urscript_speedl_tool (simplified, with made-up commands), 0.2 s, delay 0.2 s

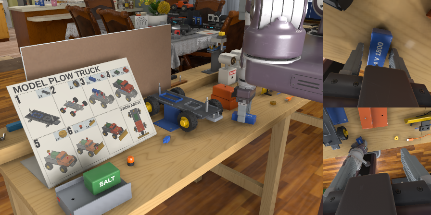R 344 141 1207, -1 100 0, 72 1 70, 94. L 318 506 1055, 0 100 0, 52 0 86, 55. Base. Camera 1329, -1 40 91, 100 2 0

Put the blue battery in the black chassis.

right: speedl(in_tool([0.000, 0.000, 0.000, 0.00, 0.00, 0.00]), a=5)
right: rq_move(0)
left: speedl(in_tool([-0.001, -0.002, 0.004, 0.02, -0.01, 0.00]), a=5)
left: rq_move(189)
set_base([0.000, 0.000, 0.00])
